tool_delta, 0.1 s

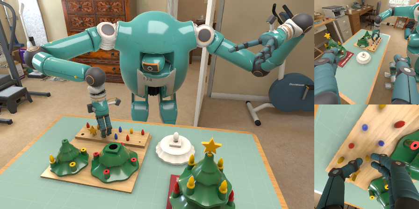R -215 500 688, 1 100 -1, 54 -1 -84, 19, tips 0 -18 146, 12 18 147, -12 18 147. L 313 189 729, -88 41 -26, -27 4 96, 126, tips 0 75 145, 12 -74 147, -12 -74 147. Base. Camera 553, 0 48 88, 100 -1 0

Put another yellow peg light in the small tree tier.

R500500511500500500494t500505500i500496500m500495500 L500500500
